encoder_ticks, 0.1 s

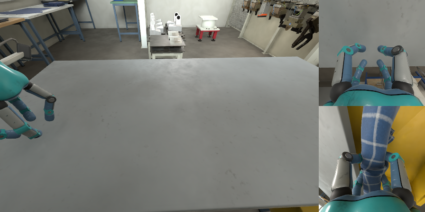R joints -6 109 -66 133 -8 -25 -39, 174 -484 899, 35 3 -94, -74 62 -25, 21, tips 0 -21 120, 20 0 120, 0 13 117, -8 0 116. L joints 73 73 -99 139 -112 65 47, 277 272 970, -1 0 -100, 78 -62 -1, 40, tips 0 27 123, 27 0 123, 0 -27 123, -26 0 123. Torso joints 571. Base. Head 6 45. Camera 157 8 1167, 70 7 -71, 10 -99 0
1983,3286,1297,3566,1961,1768,1606,21,0,-21,120,20,0,120,0,13,117,-8,0,116,2884,2875,918,3628,773,2792,2582,40,0,27,123,27,0,123,0,-27,123,-26,0,123,571,0,0,2048,2116,2559

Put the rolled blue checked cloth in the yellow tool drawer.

1945,3248,1299,3538,1802,1751,1725,6,0,0,109,-10,0,102,0,-7,104,9,0,104,2884,2874,918,3629,771,2792,2584,40,0,26,123,28,0,123,0,-27,123,-26,0,123,571,0,0,2048,2116,2559
